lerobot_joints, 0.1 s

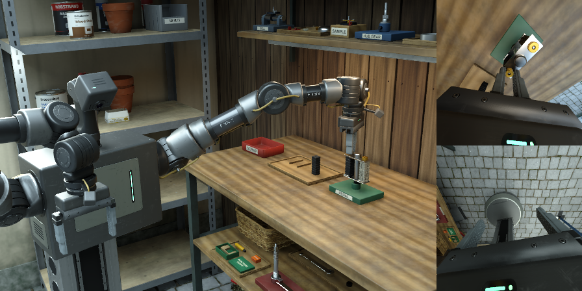R joints 138 29 -94 131 -74 44 -162, 351 -163 155, 0 0 -100, 0 -100 0, 110. L joints -44 137 -27 36 -60 82 -94, 404 777 156, 0 0 -100, 26 -96 0, 17. Torso joints 561. Base. Camera 1298 -552 679, -73 61 -30, 65 76 -4
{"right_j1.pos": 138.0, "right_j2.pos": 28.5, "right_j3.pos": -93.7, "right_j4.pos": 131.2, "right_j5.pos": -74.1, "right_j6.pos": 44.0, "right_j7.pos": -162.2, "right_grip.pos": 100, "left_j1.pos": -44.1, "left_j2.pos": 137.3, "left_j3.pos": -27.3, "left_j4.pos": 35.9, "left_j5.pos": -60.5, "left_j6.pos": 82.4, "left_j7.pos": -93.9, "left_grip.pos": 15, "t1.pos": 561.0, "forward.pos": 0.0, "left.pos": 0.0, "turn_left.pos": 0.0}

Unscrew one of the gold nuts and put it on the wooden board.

{"right_j1.pos": 138.0, "right_j2.pos": 28.6, "right_j3.pos": -93.6, "right_j4.pos": 131.3, "right_j5.pos": -74.1, "right_j6.pos": 44.1, "right_j7.pos": -162.1, "right_grip.pos": 100, "left_j1.pos": -47.2, "left_j2.pos": 137.0, "left_j3.pos": -27.5, "left_j4.pos": 31.9, "left_j5.pos": -64.6, "left_j6.pos": 85.4, "left_j7.pos": -82.9, "left_grip.pos": 24, "t1.pos": 561.1, "forward.pos": 0.0, "left.pos": 0.0, "turn_left.pos": 0.0}
